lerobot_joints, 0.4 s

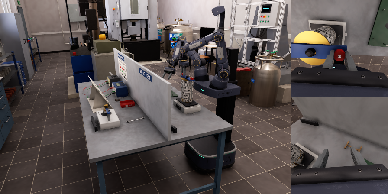R joints 60 32 60 132 16 -10 105, 470 -158 249, 67 47 -57, 57 -82 0, 59. L joints -34 24 3 103 -19 67 -135, 371 26 318, 0 0 -100, -2 -100 0, 27. Torso joints 578. Base. Camera 1308 1755 848, -29 -89 -36, -95 32 -4
{"right_j1.pos": 60.4, "right_j2.pos": 32.2, "right_j3.pos": 59.7, "right_j4.pos": 131.7, "right_j5.pos": 16.0, "right_j6.pos": -10.2, "right_j7.pos": 104.8, "right_grip.pos": 54, "left_j1.pos": -33.9, "left_j2.pos": 23.8, "left_j3.pos": 3.3, "left_j4.pos": 103.2, "left_j5.pos": -18.5, "left_j6.pos": 66.6, "left_j7.pos": -134.8, "left_grip.pos": 24, "t1.pos": 577.8, "forward.pos": 0.0, "left.pos": 0.0, "turn_left.pos": 0.0}

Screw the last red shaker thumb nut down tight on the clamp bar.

{"right_j1.pos": 60.4, "right_j2.pos": 32.3, "right_j3.pos": 59.7, "right_j4.pos": 131.7, "right_j5.pos": 16.0, "right_j6.pos": -10.2, "right_j7.pos": 104.8, "right_grip.pos": 54, "left_j1.pos": -28.2, "left_j2.pos": 23.7, "left_j3.pos": 10.4, "left_j4.pos": 103.5, "left_j5.pos": -21.6, "left_j6.pos": 67.0, "left_j7.pos": -166.1, "left_grip.pos": 34, "t1.pos": 577.9, "forward.pos": 0.0, "left.pos": -0.1, "turn_left.pos": 0.0}
